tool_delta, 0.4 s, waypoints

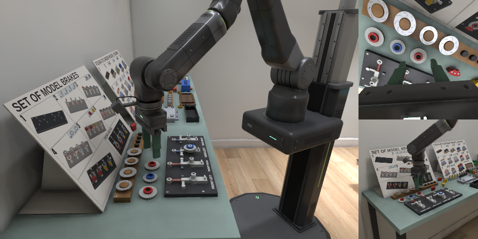R -81 342 601, 0 100 0, -52 0 86, 54. Base. Camera 405, 0 38 92, 100 0 0

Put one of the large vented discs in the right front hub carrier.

R500501549500500500500 B500500500
